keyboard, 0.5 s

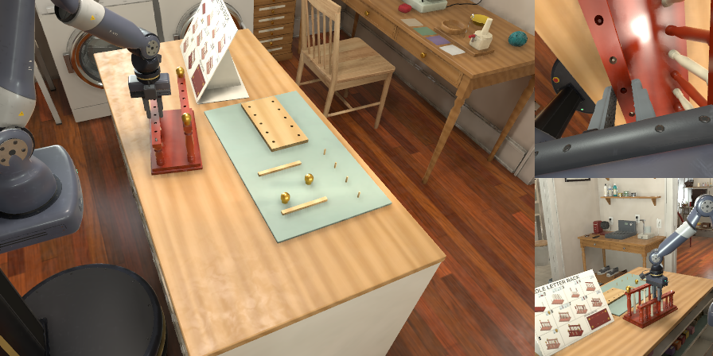R -303 773 1024, 0 100 -1, 98 1 21, 24. Base. Camera 891, 3 71 70, 100 -4 0

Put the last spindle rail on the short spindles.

> f1 w1 z15
